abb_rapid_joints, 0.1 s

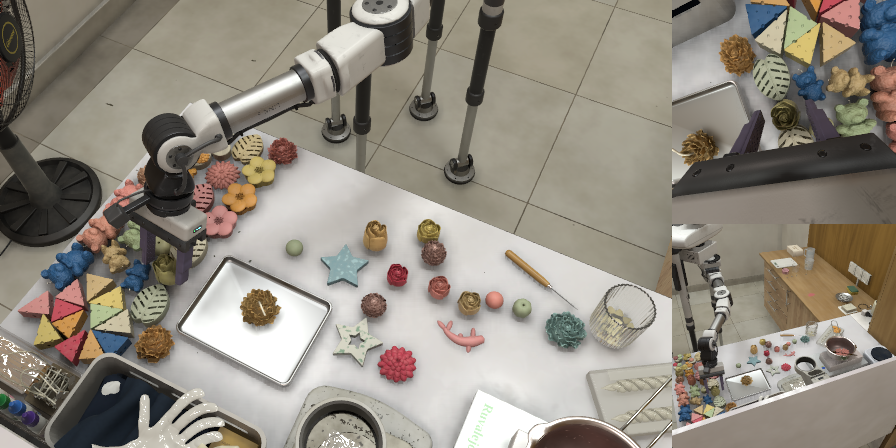R joints 41 94 99 36 93 67 -29, 662 -674 792, 26 -30 -91, -77 -64 -1, 58. Torso joints 506. Camera 1210 -548 1681, -51 14 -85, 30 95 -2
MoveAbsJ [41.4,93.6,98.5,35.9,92.8,67.1,-29.1], vmax, fine, tool0;
g_MoveTo 58.1;
Set_torso [505.7];

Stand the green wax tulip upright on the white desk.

MoveAbsJ [41.4,93.7,98.6,35.9,92.8,67.2,-29.3], vmax, fine, tool0;
g_MoveTo 50.1;
